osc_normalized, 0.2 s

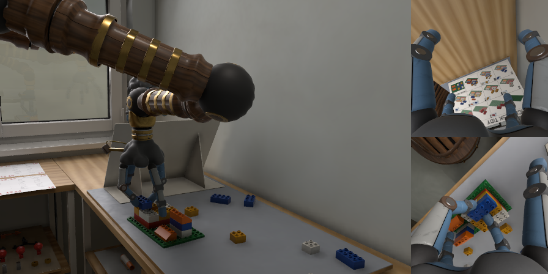R 457 -33 87, 0 0 -100, 100 7 0, 25, tips 0 -21 178, 127 0 173, 0 23 178, -116 0 177. L 725 556 253, 10 -23 -97, 92 38 0, 195, tips 0 110 179, 110 0 179, 0 -110 179, -110 0 179. Base. Camera 33 -1056 469, 52 84 -18, 85 -52 2

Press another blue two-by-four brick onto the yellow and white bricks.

[0.012, -0.013, -0.025, 0.000, 0.000, 0.000, 0.90, 0.000, 0.000, 0.000, 0.000, 0.000, 0.000, 0.000, 0.000, 0.000, 0.000, 0.000, 0.000, 0.000, 0.000, 0.000, 0.000, 0.000, 0.000, -1.00, 0.000, 0.000, 0.000, 0.000, 0.000, 0.000, 0.000, 0.000, 0.000, 0.000, 0.000, 0.000, 0.000, 0.000, 0.000]
